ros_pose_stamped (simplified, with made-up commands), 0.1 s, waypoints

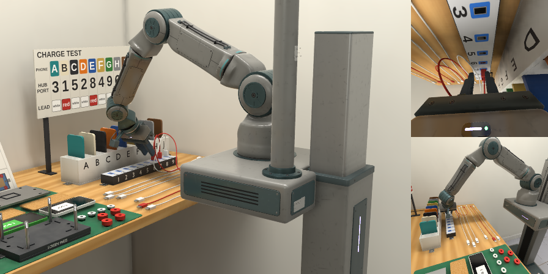R 636 -166 71, 0 -64 -77, 100 3 -3, 25. Base. Camera -658 1197 503, 59 -78 -20, -79 -61 0
pose: {position: {x: 0.6363, y: -0.1657, z: 0.0708}, orientation: {x: 0.650, y: 0.681, z: -0.245, w: 0.232}}
gripper: {position: 0.0248}
base: {forward: 0.0000, left: 0.0000, turn_left: 0.000}

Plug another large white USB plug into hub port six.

pose: {position: {x: 0.5939, y: -0.0921, z: 0.0983}, orientation: {x: 0.681, y: 0.705, z: -0.189, w: 0.060}}
base: {forward: 0.0000, left: 0.0000, turn_left: 0.001}
